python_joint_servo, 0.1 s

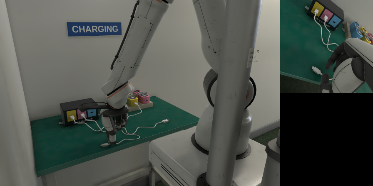R joints -50 12 143 -87 38 123, 396 230 21, -2 -2 -100, 97 -23 -2, 5, tips 25 48 155, 25 86 157, 9 61 105, -14 57 94, -30 55 85. Torso joints 472. Base. Camera -277 476 460, 82 -47 -31, -50 -87 -1
arm.servo_j([-0.865, 0.206, 2.498, -1.525, 0.666, 2.151])
arm.gripper.move(0.005)
arm.move_thumb(0.025, 0.048, 0.155)
arm.move_index(0.025, 0.086, 0.157)
arm.move_middle(0.009, 0.061, 0.105)
arm.move_ring(-0.014, 0.057, 0.094)
arm.move_little(-0.030, 0.055, 0.085)
torso.move(0.472)
base.move(0.000, 0.000, 0.000)

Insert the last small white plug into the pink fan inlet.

arm.servo_j([-0.893, 0.245, 2.475, -1.493, 0.719, 2.187])
arm.gripper.move(0.004)
arm.move_thumb(0.025, 0.048, 0.154)
arm.move_index(0.025, 0.085, 0.157)
arm.move_middle(0.009, 0.062, 0.105)
arm.move_little(-0.030, 0.056, 0.084)
